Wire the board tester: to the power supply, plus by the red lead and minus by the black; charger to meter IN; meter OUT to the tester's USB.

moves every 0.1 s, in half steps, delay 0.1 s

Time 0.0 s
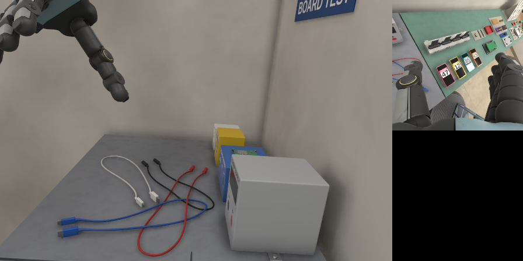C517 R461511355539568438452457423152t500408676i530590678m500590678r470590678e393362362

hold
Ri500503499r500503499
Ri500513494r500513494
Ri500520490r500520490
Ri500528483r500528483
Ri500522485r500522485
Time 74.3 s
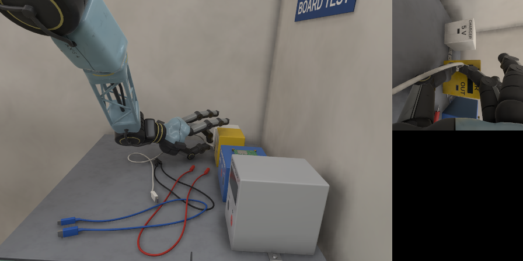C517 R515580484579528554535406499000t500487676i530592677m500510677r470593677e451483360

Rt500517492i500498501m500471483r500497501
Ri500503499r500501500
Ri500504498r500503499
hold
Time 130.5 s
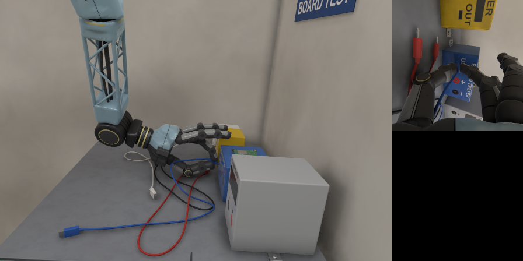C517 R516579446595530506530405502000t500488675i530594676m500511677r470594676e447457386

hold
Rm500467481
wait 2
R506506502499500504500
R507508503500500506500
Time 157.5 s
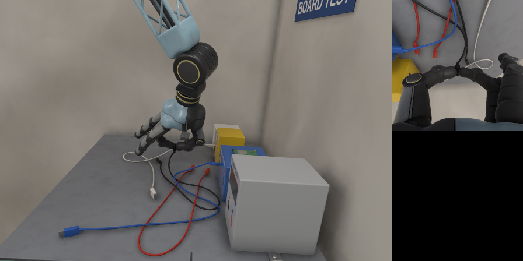C517 R492574449485588544401486495003t500486658i530595676m500512660r470607671e431422406

R513488451505534509500
R512488453505534509500
R514490454505534509500
R514492454505536509500
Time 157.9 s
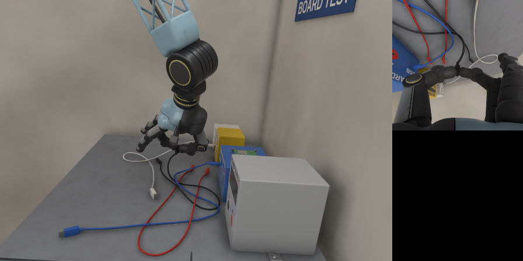C517 R494571439492586551404479520003t500486658i530595676m500512660r470607671e432418398

R515494452504536510500
R512494453504534510500e510486459
R512496453505534509500
R512498453505534509500
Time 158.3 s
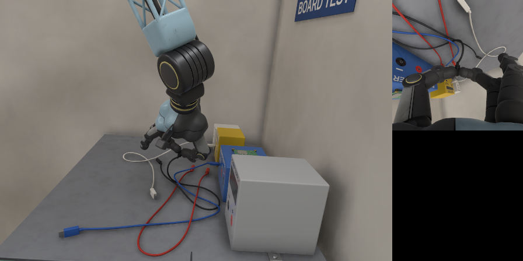C517 R497570429500583555414472543003t500486658i530595676m500512660r470607671e434414389

R514500454504534510500
R514502454503534510500
R514504454503534510500
R512504453504534510500
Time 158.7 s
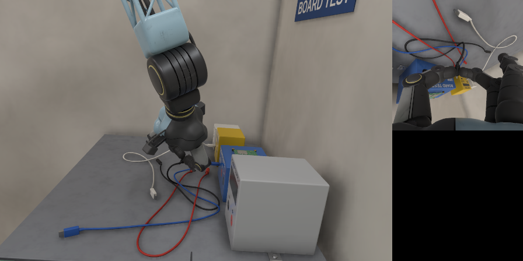C517 R500570419509582557431464563003t500486658i530595676m500512660r470607671e436413383

R514506454504534510500
R514508454504534510500
R513508456504534510500
R514508454504536510500
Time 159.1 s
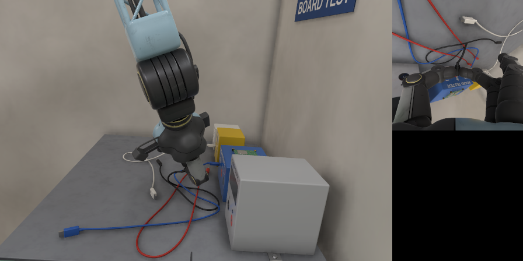C517 R503572409517581556453457577003t500486658i530595676m500512660r470607671e437413377

R512510453504534510500
R511512455504534510500
R513512456504534512500
R513512456504534512500
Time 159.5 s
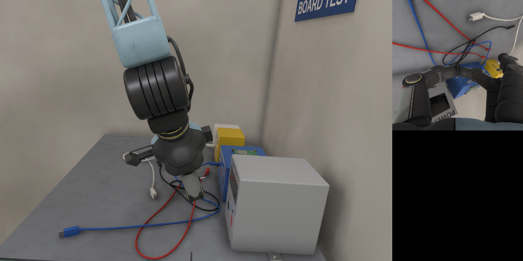C517 R506574399525581554478451584003t500486658i530595676m500512660r470607671e438414372

R514514454504534510500
R515514457504532510500
R520516476503520508500
R528518494
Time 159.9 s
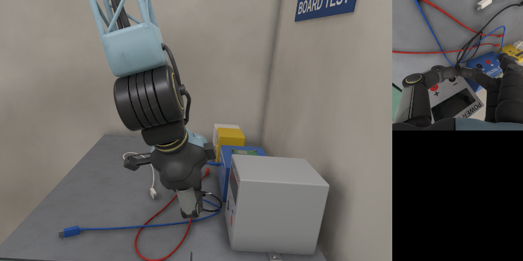C517 R509577391530581551499447585003t500486658i530595676m500512660r470607671e440416368

R532518502t500511493i500499500m500484490
R530516501t500508495i500498501m500489494
R519508501t500506496i500499500m500491495
hold
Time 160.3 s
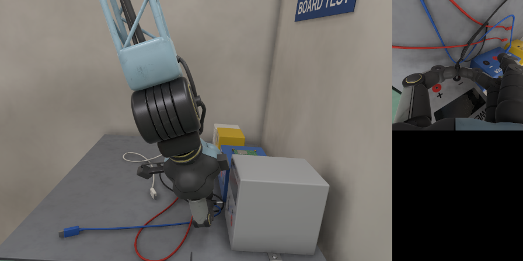C517 R515581391530581551501447585003t500486658i530594677m500512660r470607671e442422368

hold
R498500499
R500502500501500498500
R500508504504502495500
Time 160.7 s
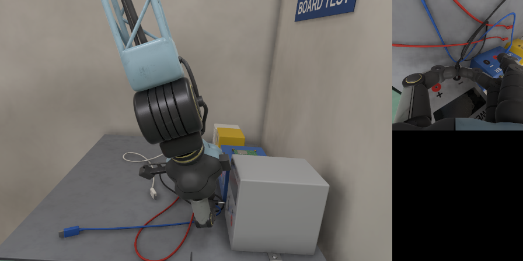C517 R515581391530581550500447585003t500486658i530594677m500512660r470607671e442422368

R501512507508504490500e509512471
R502514507510504487500
R502512505510504487500t500507496i500501500
R503508503t500506496
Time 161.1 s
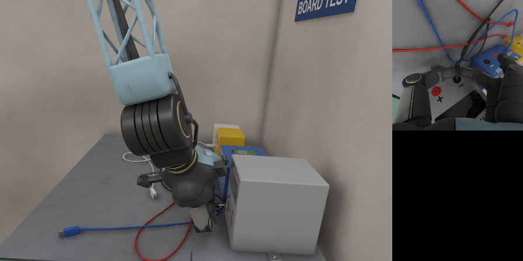C517 R516584392538575554498442581003t500486659i530594676m500512660r470607671e444425362

R504502501501502498500
R503500499
hold
hold
hold
